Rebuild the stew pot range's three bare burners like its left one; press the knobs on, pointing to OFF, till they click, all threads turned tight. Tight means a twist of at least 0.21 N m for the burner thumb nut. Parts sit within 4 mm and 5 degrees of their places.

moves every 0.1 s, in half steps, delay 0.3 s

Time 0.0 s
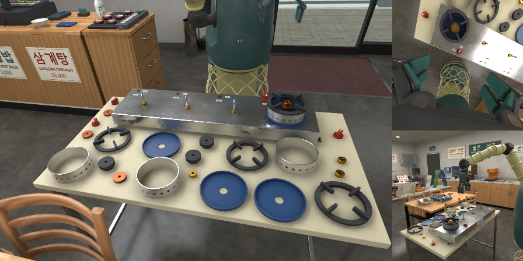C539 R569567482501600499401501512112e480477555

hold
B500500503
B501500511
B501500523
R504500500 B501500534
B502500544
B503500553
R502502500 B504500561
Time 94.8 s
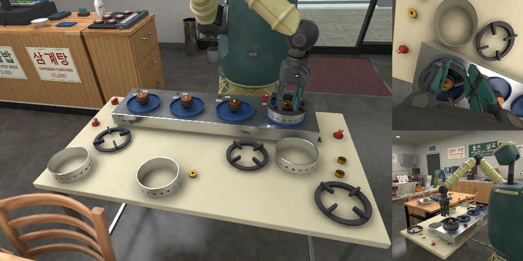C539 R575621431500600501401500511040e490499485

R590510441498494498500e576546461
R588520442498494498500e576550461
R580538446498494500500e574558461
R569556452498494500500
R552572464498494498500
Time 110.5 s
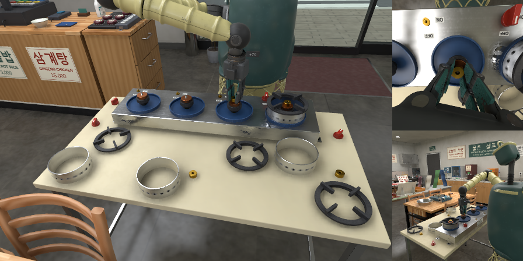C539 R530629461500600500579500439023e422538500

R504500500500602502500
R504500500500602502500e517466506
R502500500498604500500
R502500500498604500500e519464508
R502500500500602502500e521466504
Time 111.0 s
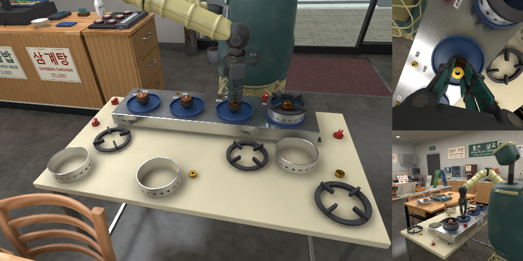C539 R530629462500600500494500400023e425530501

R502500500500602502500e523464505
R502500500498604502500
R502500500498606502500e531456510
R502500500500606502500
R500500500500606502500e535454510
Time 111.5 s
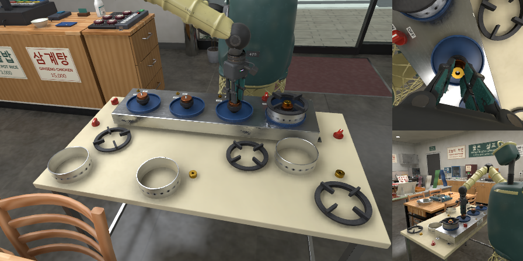C539 R530629462500600500414500450023e430520503

R500500500498606502500e538452512
R500500500498606502500e544450513
R500500500500608502500e550448514
R500500500500608502500e554446514
R500500500500606504500e560444515
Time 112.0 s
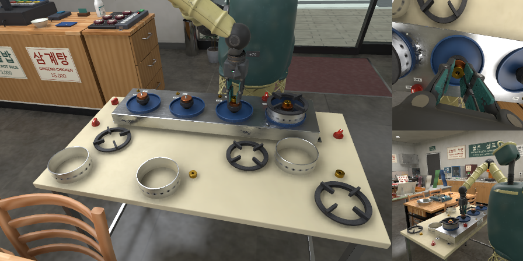C539 R530629462500600500412500547023e439508506

R500500498500596504500e560448515
R500500498498556502500
R500498498498518502500
hold
hold
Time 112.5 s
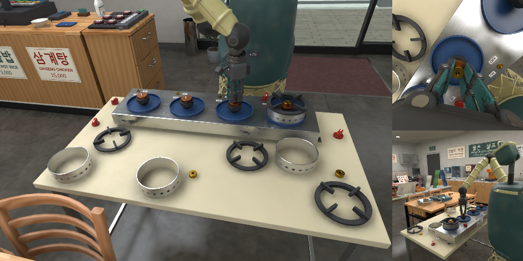C539 R530629462500600501491499600023e453494511

R498498498500498500514
hold
hold
R502500502
R502500502500490500500
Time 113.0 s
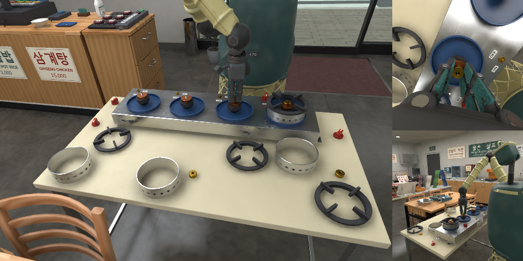C539 R530629462500600500499500600023e455493511

R502500500500450500500e469526490
R500500500500410500500e446548482
R500502500500396500500e441556481
R502502500502394500500
R502500500502392500500e452552483
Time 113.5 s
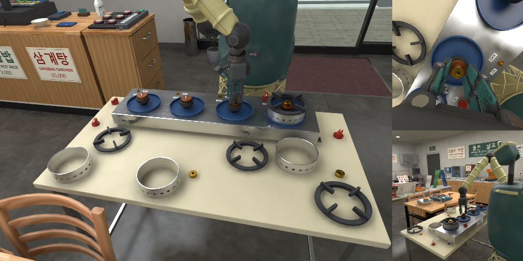C539 R530629462500600500482500598037e452495510

R502500500502392498500
R500502502500394498500e460550486
R502500502500394500500e460550486
R502500500500394500500
R500500500502394500500e473542489
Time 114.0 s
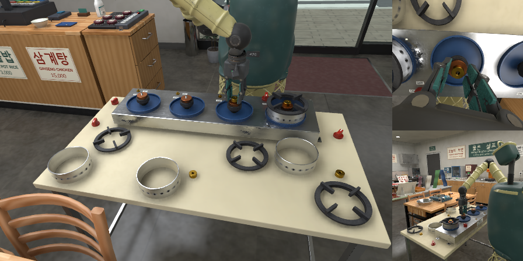C539 R530629461500600500407500537037e438509506

R500500500502396498500
R502500500500396498500e477540491
R502500500500398500500
R502500500502398500500e479534492
R502500500502398500500
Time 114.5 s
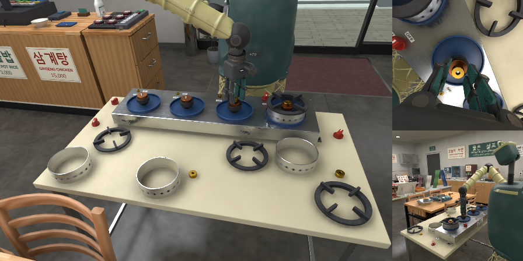C539 R530629462500600500420500440037e429522503

R500502500500398498500e485538492
R500500502500398498500
R500500502500398498500e485534494
R502500500500398500500
R502500500500398500500e489530493
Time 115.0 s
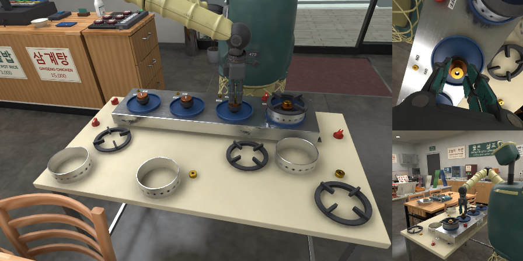C539 R530629461500600500506500400037e425531501

R502500500502398500500
R500500500502400498500e487530495
R500500500500400498500
R502500500500398498500e491526495
R502500502500398500500e493528493
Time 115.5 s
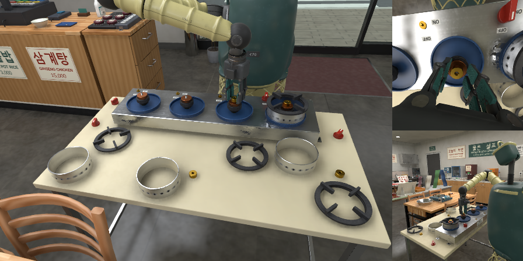C539 R530629462500600500586500449037e421539499

R500500500500398500500
R502500500502398500500e493524493
R502500500502398500500
R502502500500412498500e494524497
R500500500500450498500
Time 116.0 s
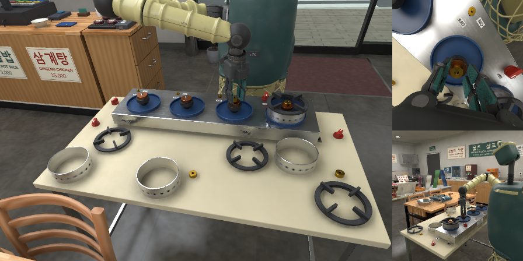C539 R530629462500600500590500543037e419546498

hold
hold
R502500500500500500463
hold
hold
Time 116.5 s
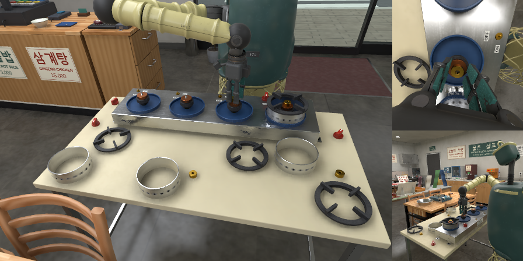C539 R530629462500600500549500587037e418551497

hold
hold
hold
R502500504500544502500e502490500
R502500504500588502500
R502500504500602502500e504476504
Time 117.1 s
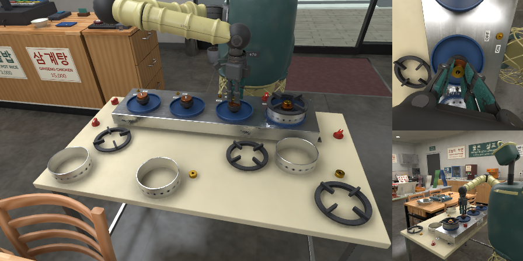C539 R530629461500600500549500587025e418551497

R502500504500604500500
R502500504500604500500e507476505
R502500504500602502500e508478503
R504500504500604502500
R504500504500604502500e510472503
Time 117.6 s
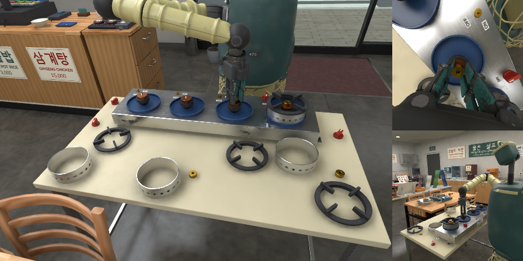C539 R530629461500600500594500533025e419546498

R504500504500602500500
R504500504500604500500e511474505
R506500503500604500500
R506500503500604500500e513472505
R506500501500604500500
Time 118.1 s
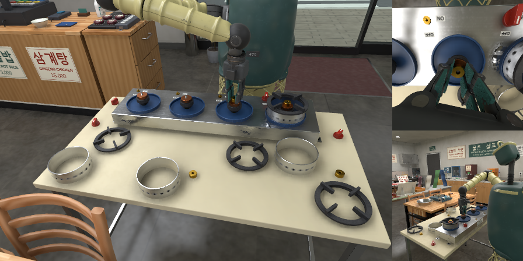C539 R529629461500600500580500441025e421539499

R506500501500604500500e515470504
R506500501500604500500e515472504
R506500499498604500500e517468506
R506500499498602500500
R504500498498602500500e521464508
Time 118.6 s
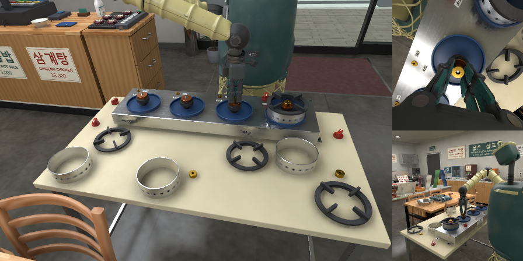C539 R529629462500600500495500400025e425531501

R504500498500604500500e521466506
R504500498500604500500e525462507
R504500498498604502500e529458509
R502500498498606502500e531458510
R502500496498608502500e533454510
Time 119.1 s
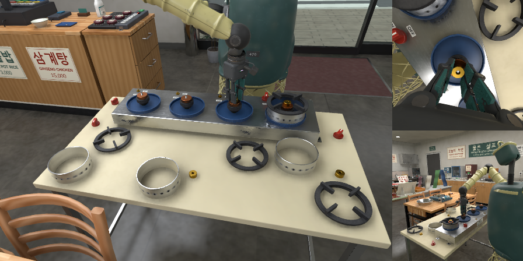C539 R530629462500600500415500448025e430521503

R500500496498610502500
R500500496498610502500e544448513
R498500498498608504500e546450513
R498500498498608502500
R498500498500610502500e558442517
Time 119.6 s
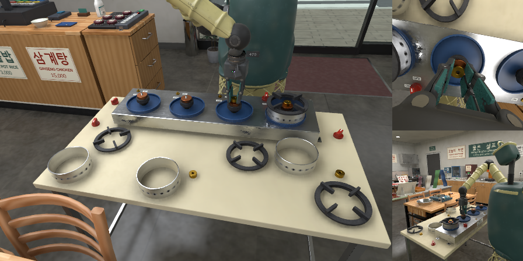C539 R530630462501600500411500545025e438509506

R498500498500602504500e558448513
R496498498500562504500
R496498498500522502500
hold
hold
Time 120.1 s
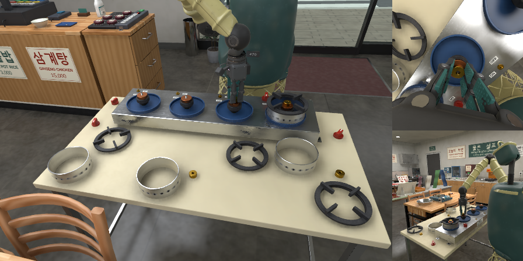C539 R531630462501600500490500600025e452496510

R496498500500500502512
hold
hold
R502500500
R502500500500492500500
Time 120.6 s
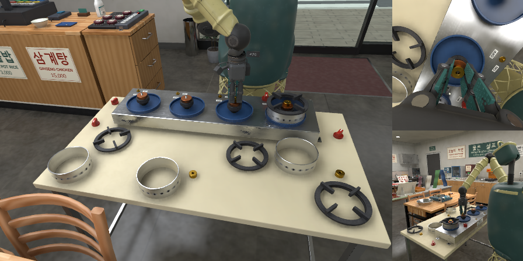C539 R530630462501600500500500600031e453494510

R502500500500454500500e473524491
R500500500500414500500e452546483
R500502500500396500500e446554482
R502502500500394498500
R502500500502394498500e454552483
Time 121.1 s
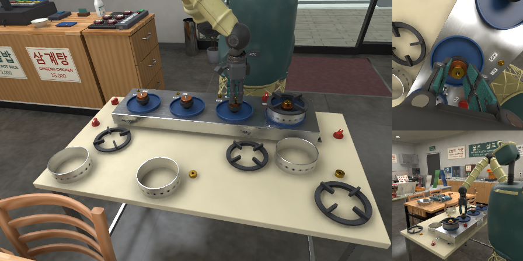C539 R530629462500600500484500599037e451496510

R502500500502394500500e458552483
R502502500500394500500e462550486
R502500500500394500500
R502498502500394500500e471542489
R502500500502396498500
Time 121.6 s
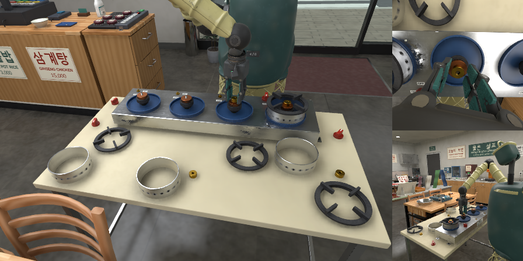C539 R530629462500600500408500539037e437511505

R500502500502398498500e475542489
R500502500500400500500
R502500502500400500500e481536490
R502500500502398498500
R500500500502398498500e481536494
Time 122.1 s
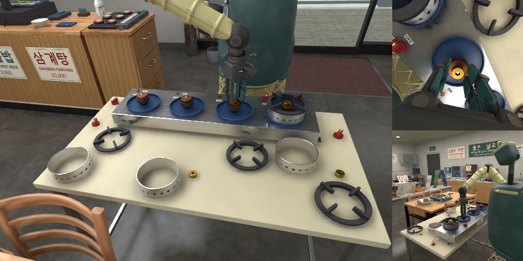C539 R530629461500600500418500443037e429522502

R502500500500398500500e485534492
R502500502500398500500
R502500500500398498500e487532493
R500500500500398498500
R500500500500398500500e489530493
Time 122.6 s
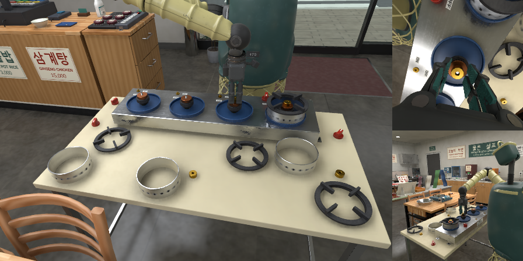C539 R530630462500600500501500400037e424532500

R502500502500400500500
R502500500502400498500e491528493
R500500500502398498500e491530493
R500502500500398500500e491528493
R502500500500398500500
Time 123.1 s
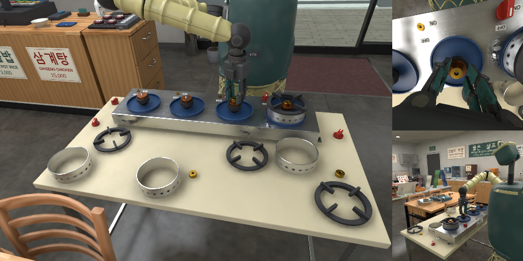C539 R530630462500600500583500445037e421540499

R504500500500398498500e493524495
R502500500500398498500e493528495
R500500500500398500500
R502500500500406500500e495522494
R502498502500442500500
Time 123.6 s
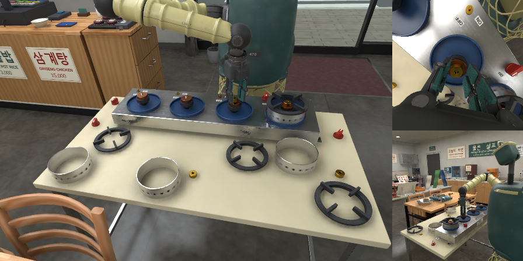C539 R531629461500600500592500539037e419547497

R500500502502480500500
R500500500
R502500500500500500463
R500500500
hold
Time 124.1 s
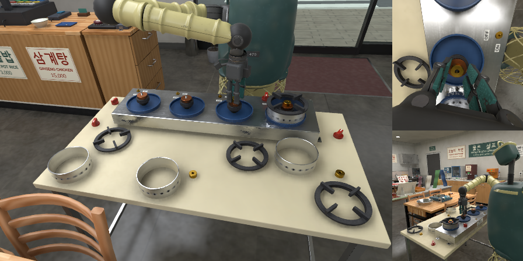C539 R530629462500600500549500587037e418551496

hold
hold
hold
R502500502500544500500
R502500502500588500500e504482504
R502500504500602502500
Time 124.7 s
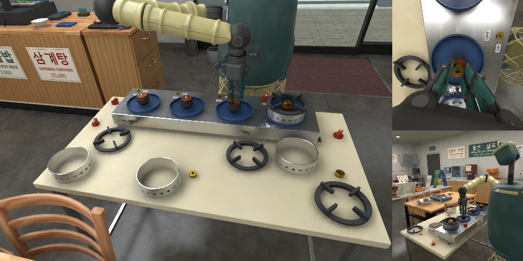C539 R530630461500600500549500587025e418551496

R502500504500604502500e506478503
R503500506500604500500
R503500506500602500500e507478505
R505500506500604500500
R507500505500604500500e510476503
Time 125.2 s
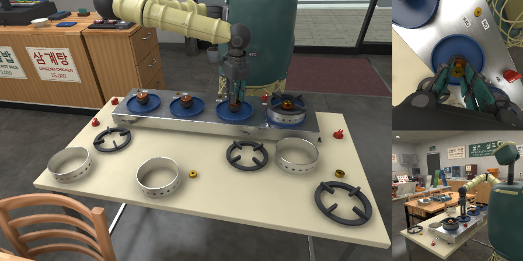C539 R530630461500600500594500533025e419547497

R507500505502602500500
R506500503502604500500e510474503
R506500503500604500500e512476503
R508500503500604500500
R508500503500604500500e515470504
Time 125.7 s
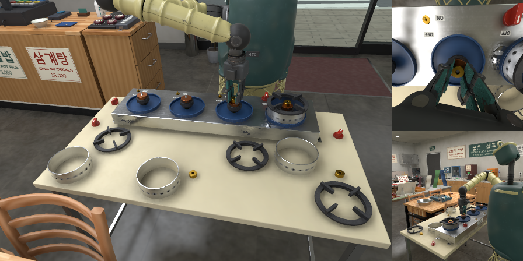C539 R530630461500600499581500441025e421539499

R508500501500604500500e512474503
R506500501500602498500e515472504
R506500499500602498500e515468506
R506500499500604500500e519468506
R506500499498604500500e521466508
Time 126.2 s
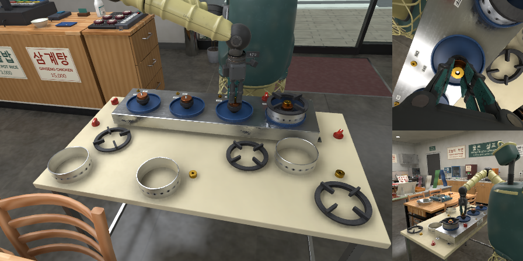C539 R530630462499600500495500400025e425532500

R506500499498604500500e523464507
R506500499498604500500e525462507
R506500499498604500500e527460507
R504500500498606502500
R504500500498608502500e535454510
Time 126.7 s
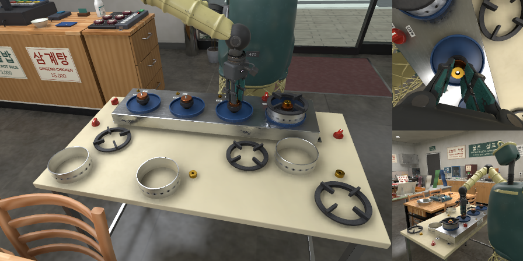C539 R530630462500600500415500448025e429522502

R504500498500608502500
R504500498500608502500e541452509
R504500498498610502500e544450511
R502500498498610502500
R502500498498608502500e554444516
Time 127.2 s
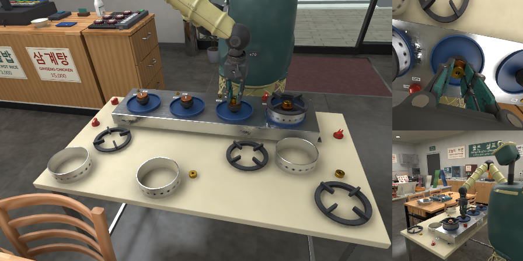C539 R530630462500600500410500544025e438511505

R502500498498600502500
R502498498500564500500e535468510
hold
R500498498500504500500
hold
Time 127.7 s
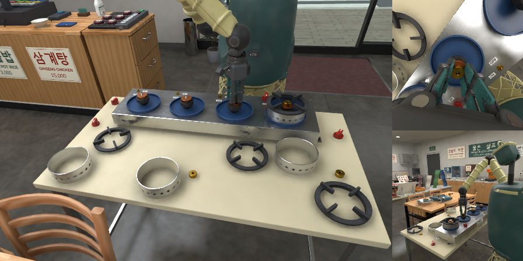C539 R530630462500600500489500599025e451497509

R502498498500500500512
hold
R500500500
hold
R500500502500494500500
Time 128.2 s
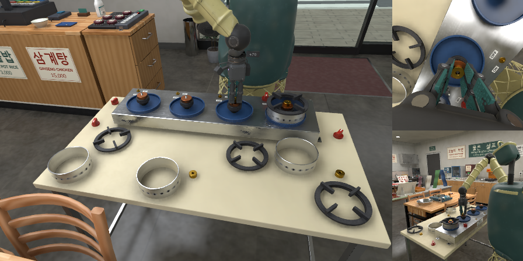C539 R530630462500600500499500600030e452496509

R500500500500454500500e475524491
R502500500500414500500e452546483
R500500500500396500500
R500500500500394500500e452552485
R504500502502394500500
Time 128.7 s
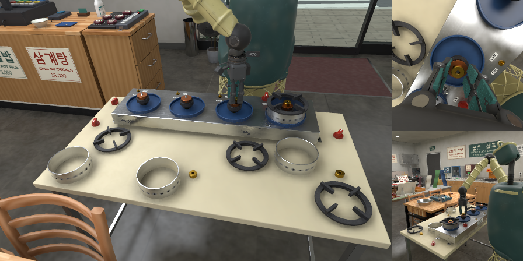C539 R531630462500600500484500599037e450498509

R502502500502392498500e458552485
R500502500502394498500e460552486
R500500500500394500500e466546488
R502500500500396500500
R502500502502398500500e475540491
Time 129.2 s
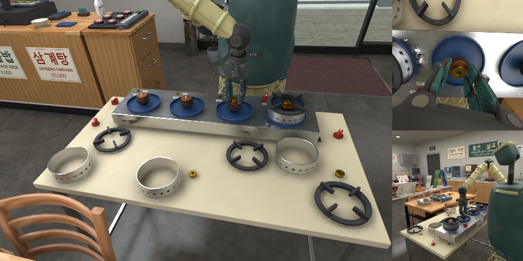C539 R531630461500600500408500538037e437512505

R502500500502398498500
R500500500500398498500e477538493
R500500500500398500500
R502500500500398500500e485536490
R502502500502398498500
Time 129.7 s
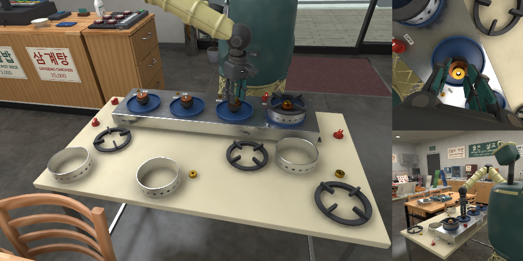C539 R530630462500600500418500443037e429523502

R500502500502398498500e483534494
R500500500500398498500e487534493
R502500502500398500500e489532491
R502500502500400500500
R502500500500400498500e489528495
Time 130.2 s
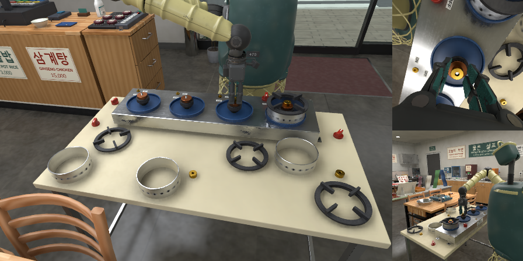C539 R530630461500600500502500400037e424533500

R502498500500398498500
R500500500500398500500e491530493
R500500500500398500500
R500502500502398500500e493528493
R500500500502398500500
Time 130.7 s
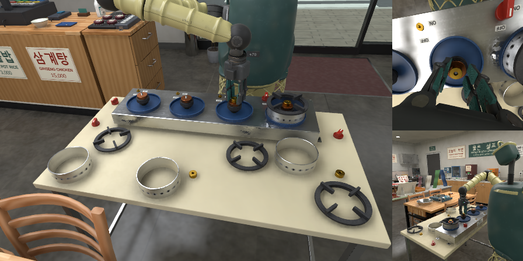C539 R531630462501600500584499446037e421540498

R502500500502398498500e493526495
R502498502500398498500
R500500502500400498500e494524497
R502500500500406500500
R500502498500442500500
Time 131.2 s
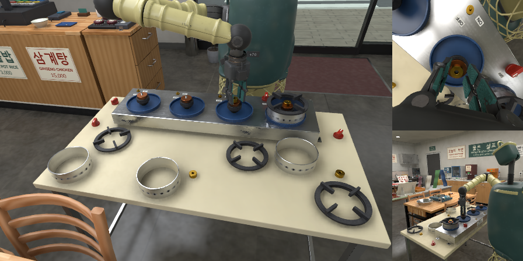C539 R530630461500600501592500540037e419548497

R502500500500480500500
hold
R500500500500500500463
hold
hold
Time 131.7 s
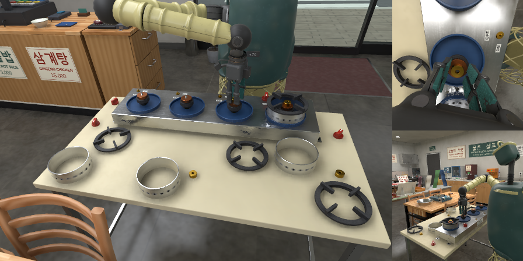C539 R530630461500600500549500587037e418551496

hold
hold
hold
R506498501500544500500e502498498
R506500501500586500500
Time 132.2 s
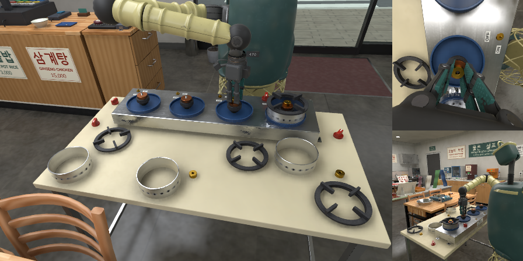C539 R530630461500600500549500587023e418551496

R506498501500600500500e504480504
R506498501498600500500
R506498501498600500500e505476506
R506498501500602500500e506480503
R506498501500602500500e508478503
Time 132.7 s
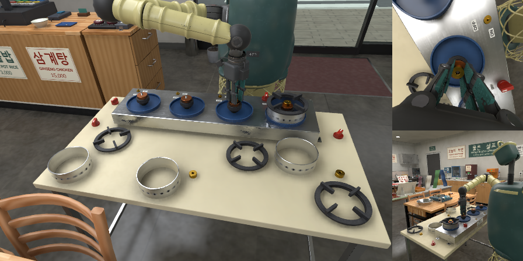C539 R530630461500600501585500552023e419549497

R506498501500600500500
R506498501498602500500e511472505
R506498501498602500500e510478503
R506498501500600500500
R506498501500600500500e513472505
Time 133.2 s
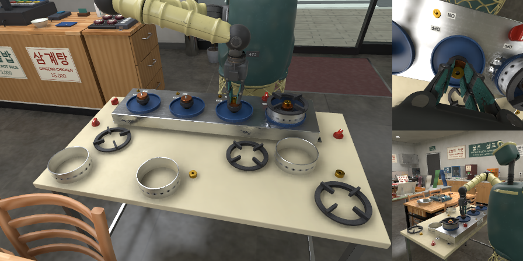C539 R530630461500600500592500461023e420542498

R506498501500602500500
R506498499500604500500e515470504
R506498499500606500500e515472504
R506498499500606500500e517468504
R506498499498606500500e519466506
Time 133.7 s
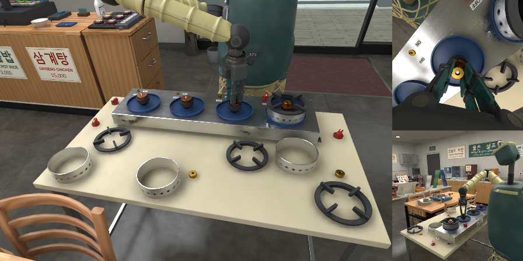C539 R530630462500600500521500402023e423534500

R506498499498608500500
R504498500498608500500e525464507
R504498500498606502500
R504498500498606502500e527460507
R504498500498606502500
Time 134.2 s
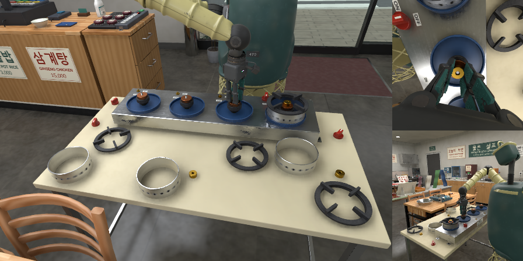C539 R530630462500600500429500430023e428525502

R504498500498598500500e527460509
R504498500500584500500
R504498500500564500500e521472506
R504496500500546500500
R504496500500532500500
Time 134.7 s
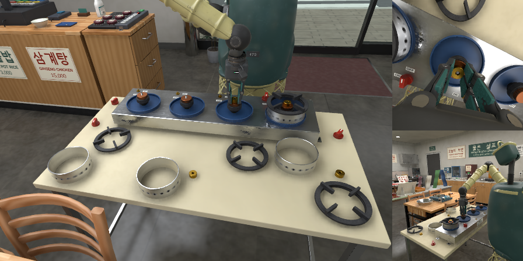C539 R530630462500600500402500519024e434515504

hold
hold
R504498500498506500514
hold
hold
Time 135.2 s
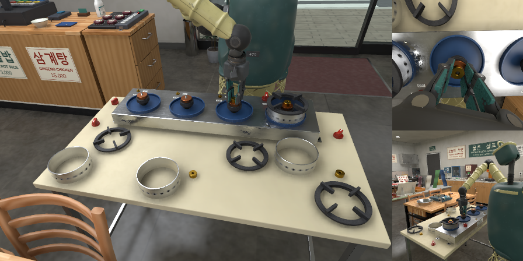C539 R530630462500600500414499552025e438510505

hold
hold
hold
hold
R504476498e491500509
